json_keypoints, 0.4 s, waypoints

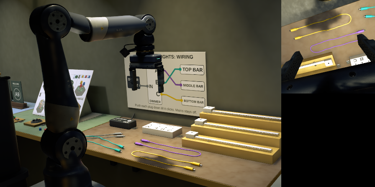R 391 -75 272, 0 0 -100, 0 100 0, 110. Base. Camera -545 -829 497, 75 63 -20, 63 -77 -7
{"arm": {"points": [390.8, -74.8, 391.8, 390.7, -139.9, 271.8, 390.7, -9.9, 271.7]}, "base": [0.0, 0.0, 0.000]}

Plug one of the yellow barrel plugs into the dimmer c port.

{"arm": {"points": [391.1, -74.1, 366.9, 391.1, -139.2, 246.9, 391.1, -9.2, 246.9]}, "base": [0.0, -0.1, 0.000]}
